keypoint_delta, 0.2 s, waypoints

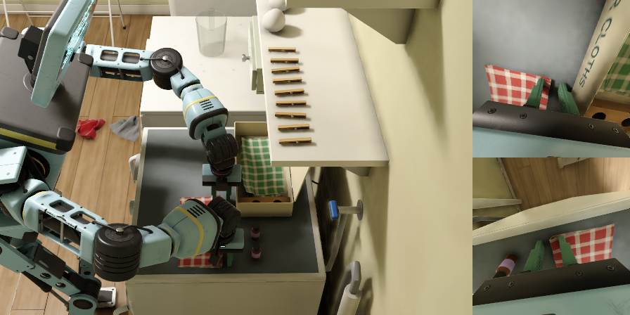R -13 1338 869, -1 100 0, -100 -1 -1, 30. L -19 1338 1098, -1 100 0, 100 1 1, 30. Base. Camera 1359, 1 73 69, 100 -2 0

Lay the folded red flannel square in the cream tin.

R502510500500500499500500499 L503510500500500500500500500 B500500500
